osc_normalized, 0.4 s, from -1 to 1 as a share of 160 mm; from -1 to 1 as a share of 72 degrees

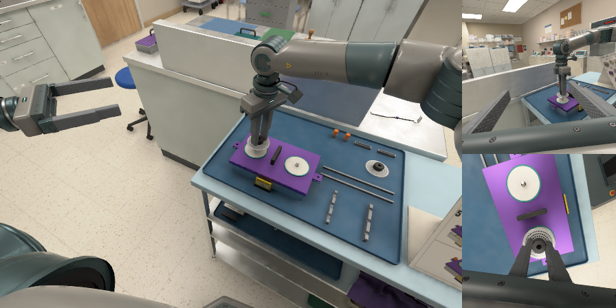R 612 101 118, 0 0 -100, -82 57 0, 28. L 448 438 306, 72 -69 -7, -69 -72 4, 128. Base. Camera 128 30 598, 62 21 -76, 32 -95 0

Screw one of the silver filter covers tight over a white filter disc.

[-0.007, 0.001, -0.010, -0.001, -0.005, 0.007, 0.71, 0.001, -0.002, 0.000, 0.000, 0.000, 0.000, -1.00, 0.000, 0.000, 0.000]
